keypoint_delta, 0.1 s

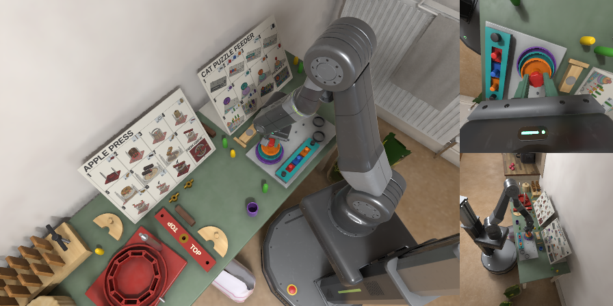R 125 970 536, 0 100 0, -93 0 37, 28. Base. Camera 1068, -3 89 45, 100 3 0

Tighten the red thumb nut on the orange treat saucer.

R501500500468501503530501498 B500500500
